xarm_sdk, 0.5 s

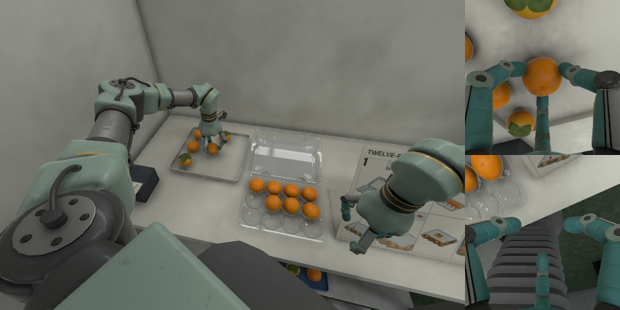R 426 -65 159, 0 0 -100, -50 -87 0, 59, tips 0 -38 139, 33 19 139, -32 19 139. L 512 505 43, 0 0 -100, 50 -86 0, 47, tips 0 31 146, 28 -16 146, -27 -16 146. Base. Head 39 46. Camera 90 53 624, 54 43 -72, 62 -78 0
right.set_servo_cartesian([426.1, -64.7, 159.4, -179.8, 0.1, -29.9])
right.set_gripper_position(353)
right.move_thumb(0.0, -37.8, 139.3)
right.move_index(32.6, 18.6, 139.4)
right.move_middle(-32.1, 18.7, 139.5)
left.set_servo_cartesian([512.2, 504.5, 43.1, -179.9, -0.2, 30.3])
left.set_gripper_position(281)
left.move_thumb(0.0, 31.1, 146.4)
left.move_index(27.6, -15.6, 146.4)
left.move_middle(-27.4, -15.8, 146.0)
base.move(0.0, 0.0, 0.0)
head.move(38.6, 45.8)

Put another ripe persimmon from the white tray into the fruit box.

right.set_servo_cartesian([425.8, -64.9, 159.6, -179.8, 0.1, -29.9])
right.set_gripper_position(354)
right.move_thumb(0.0, -38.0, 139.4)
right.move_index(32.5, 18.7, 139.5)
right.move_middle(-32.5, 18.3, 139.4)
left.set_servo_cartesian([499.6, 466.2, 131.6, -180.1, 0.3, 35.3])
left.set_gripper_position(191)
left.move_thumb(0.0, 25.5, 144.7)
left.move_index(20.6, -11.6, 144.1)
left.move_middle(-20.6, -12.4, 143.8)
base.move(0.0, 0.1, 0.0)
head.move(38.5, 45.7)
